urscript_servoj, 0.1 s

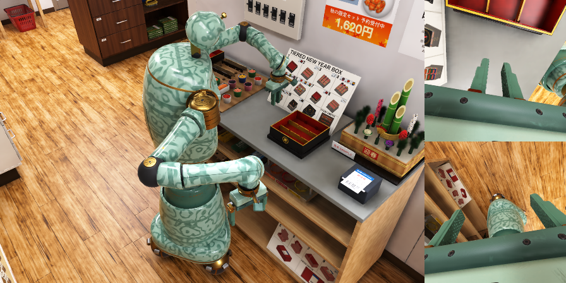R joints 105 134 -93 128 -130 114 -154, 165 -548 158, 1 0 -100, -94 -34 -1, 110. L joints 103 30 -100 105 121 -98 47, 462 100 139, 0 -1 -100, -85 -52 0, 22. Torso joints 293. Base. Camera -38 -1273 1112, 10 76 -65, 99 -16 -4
servoj([1.8344, 2.3468, -1.6229, 2.2264, -2.2652, 1.9848, -2.6891]) # right
rq_move(0) # right
servoj([1.8013, 0.5162, -1.7383, 1.8410, 2.1153, -1.7049, 0.8123]) # left
rq_move(204) # left
set_torso([0.293])
set_base([0.000, 0.000, 0.0000])

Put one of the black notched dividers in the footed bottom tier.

servoj([1.8339, 2.3467, -1.6226, 2.2271, -2.2661, 1.9850, -2.6885]) # right
servoj([1.8082, 0.6947, -1.7526, 1.9758, 2.1020, -1.7151, 0.7739]) # left
rq_move(192) # left
set_base([0.000, 0.000, -0.0001])
